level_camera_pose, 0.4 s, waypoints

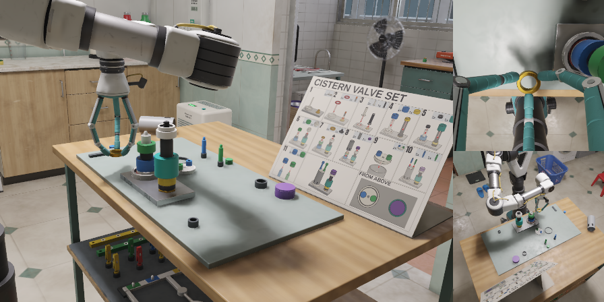R -276 365 1100, 0 100 0, 11 0 -99, 32, tips 0 -22 199, 20 11 199, -19 12 199. Base. Camera 1240, 1 31 95, 100 -3 0
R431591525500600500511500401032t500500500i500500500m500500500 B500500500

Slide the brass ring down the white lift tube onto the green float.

R449566514500600500511500401018t500513496i482490494m517489494
